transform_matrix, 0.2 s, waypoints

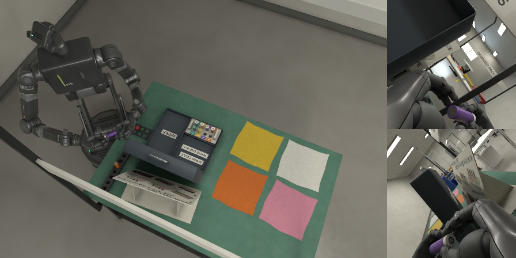R 405 76 1000, -20 98 0, 98 20 0, 13, tips 15 32 124, 25 59 126, 7 61 125, -10 43 56, -22 42 51. L 393 136 995, 20 -98 8, -98 -20 0, 38, tips 15 -20 124, 24 -73 125, 7 -73 125, -10 -40 66, -22 -39 60. Base. Camera 1252 339 2564, -43 12 -90, 30 95 -1
right matrix: -0.004 0.979 -0.203 0.405 0.001 0.203 0.979 0.076 1.000 0.004 -0.001 1.000; gripper: 0.013; thumb: 0.015 0.032 0.124; index: 0.025 0.059 0.126; middle: 0.007 0.061 0.125; ring: -0.010 0.043 0.056; little: -0.022 0.042 0.051
left matrix: -0.019 -0.979 0.203 0.393 0.073 -0.203 -0.976 0.136 0.997 -0.004 0.075 0.995; gripper: 0.038; thumb: 0.015 -0.020 0.124; index: 0.024 -0.073 0.125; middle: 0.007 -0.073 0.125; ring: -0.010 -0.040 0.066; little: -0.022 -0.039 0.060
base: 0.000 0.000 0.000

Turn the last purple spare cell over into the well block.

right matrix: -0.004 0.979 -0.203 0.405 0.000 0.203 0.979 0.076 1.000 0.004 -0.001 1.001; gripper: 0.000; thumb: 0.017 0.047 0.120; index: 0.022 0.049 0.123; middle: 0.006 0.057 0.123; ring: -0.010 0.044 0.056; little: -0.021 0.042 0.050
left matrix: -0.019 -0.979 0.203 0.393 0.070 -0.204 -0.977 0.136 0.997 -0.004 0.072 0.995; gripper: 0.029; thumb: 0.015 -0.026 0.124; index: 0.024 -0.068 0.125; middle: 0.007 -0.068 0.125; little: -0.021 -0.039 0.060
